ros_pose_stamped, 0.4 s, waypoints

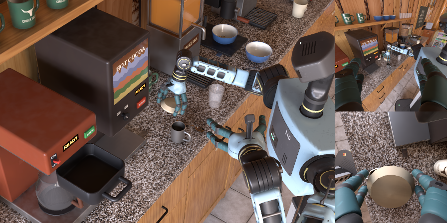R 357 -522 172, 23 10 -97, 53 -84 4, 84, tips 19 -51 132, 19 49 132, -19 57 131, -19 -57 131. L 337 138 685, -7 -95 -30, -100 7 1, 112, tips 19 66 131, 19 -66 131, -19 -66 131, -19 66 131. Camera 702 971 1547, -16 -72 -68, -98 18 4
right_pose: {position: {x: 0.3571, y: -0.5219, z: 0.1717}, orientation: {x: -0.952, y: -0.279, z: -0.127, w: 0.014}}
right_gripper: {position: 0.0838}
right_thumb: {thumb_x: 0.0186, thumb_y: -0.0513, thumb_z: 0.1318}
right_index: {index_x: 0.0186, index_y: 0.0487, index_z: 0.1321}
right_middle: {middle_x: -0.0186, middle_y: 0.0566, middle_z: 0.1309}
right_ring: {ring_x: -0.0186, ring_y: -0.0573, ring_z: 0.1309}
left_pose: {position: {x: 0.3374, y: 0.1384, z: 0.6849}, orientation: {x: 0.552, y: -0.586, z: 0.399, w: 0.437}}
left_gripper: {position: 0.1117}
left_thumb: {thumb_x: 0.0186, thumb_y: 0.0661, thumb_z: 0.1310}
left_index: {index_x: 0.0186, index_y: -0.0662, index_z: 0.1310}
left_middle: {middle_x: -0.0186, middle_y: -0.0662, middle_z: 0.1310}
left_ring: {ring_x: -0.0186, ring_y: 0.0662, ring_z: 0.1310}

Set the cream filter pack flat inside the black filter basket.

right_pose: {position: {x: 0.4017, y: -0.3788, z: 0.2665}, orientation: {x: -0.959, y: -0.196, z: -0.197, w: 0.057}}
right_gripper: {position: 0.0832}
right_thumb: {thumb_x: 0.0185, thumb_y: -0.0518, thumb_z: 0.1317}
right_index: {index_x: 0.0186, index_y: 0.0490, index_z: 0.1327}
right_middle: {middle_x: -0.0186, middle_y: 0.0490, middle_z: 0.1327}
right_ring: {ring_x: -0.0186, ring_y: -0.0497, ring_z: 0.1328}
left_pose: {position: {x: 0.3377, y: 0.1390, z: 0.6847}, orientation: {x: 0.552, y: -0.586, z: 0.400, w: 0.437}}
